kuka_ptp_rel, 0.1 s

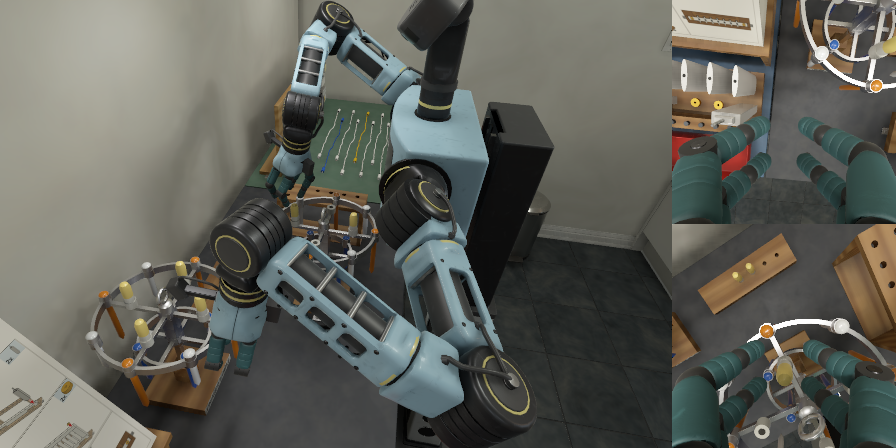R joints 123 17 -106 120 -74 78 38, 344 -18 314, 18 -10 -98, -50 -86 0, 32, tips 19 -24 131, 19 24 131, -19 24 131, -19 -24 131. L joints 119 116 -93 132 -87 106 -67, 300 440 351, 20 1 -98, 10 -100 1, 23, tips 18 19 131, 19 -19 131, -19 -19 131, -19 20 131. Torso joints 750. Base. Camera 123 759 854, 10 -78 -61, -99 -17 4

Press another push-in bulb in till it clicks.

R: PTP_REL {A1 -0.67, A2 -0.51, A3 -0.83, A4 0.22, A5 -1.08, A6 -0.84, A7 0.72}
R: GRIP(31.6)
L: GRIP(23.1)
